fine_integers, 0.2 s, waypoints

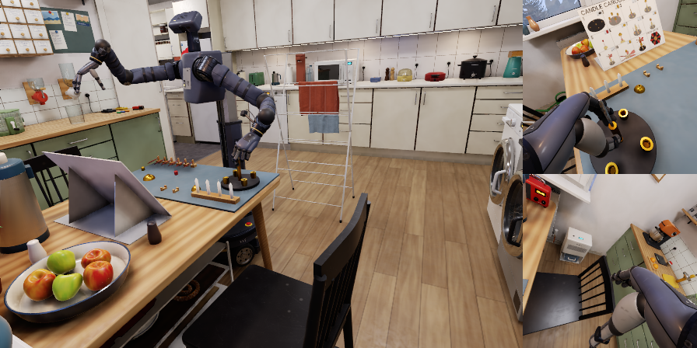R 607 -59 1187, 0 0 -100, 100 0 0, 96, tips 15 -12 123, 21 106 124, 4 106 125, -13 107 122, -28 104 102. L 161 634 865, 13 -35 -93, -92 -39 1, 22, tips 15 -28 124, 24 -65 125, 6 -65 126, -10 -41 66, -21 -39 59. Base. Camera 719 1753 1270, -48 -80 -35, -84 53 -7
60720,-5867,118744,-22216,-22207,29,9600,1495,-1205,12306,2111,10565,12424,395,10632,12532,-1254,10668,12163,-2815,10436,10223,16052,63448,86541,24033,-15920,4534,2227,1475,-2779,12413,2356,-6489,12487,579,-6522,12550,-1004,-4061,6576,-2106,-3882,5883,0,0,0

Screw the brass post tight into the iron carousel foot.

60747,-5882,118704,-22217,-22207,16,9600,1492,-1200,12307,2112,10562,12425,393,10631,12533,-1256,10666,12164,-2816,10434,10224,16093,63351,86623,27858,-10051,5368,2277,1411,-2804,12414,2360,-6497,12484,580,-6515,12553,-1008,-4061,6514,-2072,-3891,5905,-4,1,3
